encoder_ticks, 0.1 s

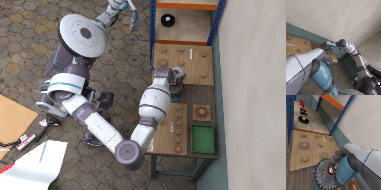R joints 137 42 -91 122 78 -60 38, 639 30 944, 0 1 -100, 66 75 0, 42, tips 21 27 153, 34 90 154, 9 89 154. L joints 35 54 59 141 141 -88 73, 296 269 1151, -40 -86 -32, -92 35 20, 119, tips 21 14 152, 30 -130 154, 6 -130 154. Torso joints 278. Base. Camera 604 -826 2341, -9 47 -88, 99 14 -2
3604,2521,1012,3442,2939,1368,2479,42,21,27,153,34,90,154,9,89,154,2442,2663,2721,3658,3652,1051,2881,119,21,14,152,30,-130,154,6,-130,154,278,0,0,2048

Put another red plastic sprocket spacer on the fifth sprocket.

3604,2521,1012,3441,2939,1368,2478,44,21,25,153,34,90,155,9,90,154,2442,2663,2721,3658,3652,1051,2881,119,21,13,152,30,-130,154,6,-130,154,278,0,0,2048
